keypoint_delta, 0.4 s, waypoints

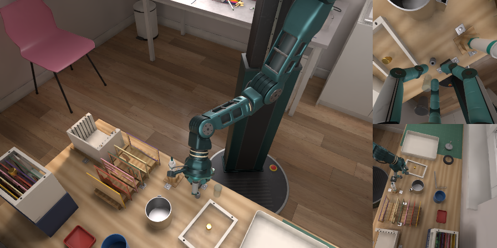R 32 869 469, -1 100 0, 16 0 99, 32, tips 0 -25 152, 21 12 152, -21 12 152. Base. Camera 959, 0 76 65, 100 0 0

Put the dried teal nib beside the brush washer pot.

R459418532501500496504499505t500500500i500500500m499501501 B500500500
